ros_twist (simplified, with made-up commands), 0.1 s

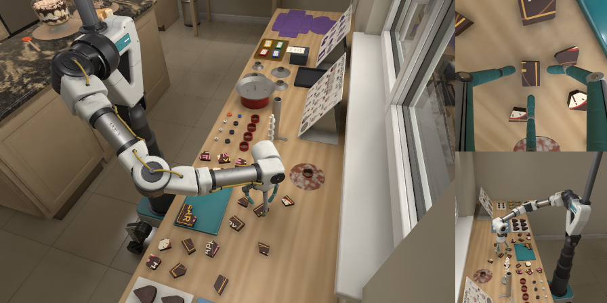R 594 -141 37, 0 0 -100, -38 93 0, 66, tips 0 -39 200, 34 20 199, -34 19 199. Base. Camera 703 -762 1002, -25 65 -72, 95 31 -5

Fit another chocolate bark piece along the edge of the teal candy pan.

twist: {linear: {x: 0.003, y: -0.001, z: -0.030}, angular: {x: 0.00, y: 0.00, z: 0.00}}
gripper: {position: 0.066}
thumb: {thumb_x: 0.000, thumb_y: 0.000, thumb_z: 0.000}
index: {index_x: 0.000, index_y: 0.000, index_z: 0.000}
middle: {middle_x: 0.000, middle_y: 0.000, middle_z: 0.000}
cmd_vel: {linear: {x: 0.000, y: 0.000}, angular: {z: 0.00}}
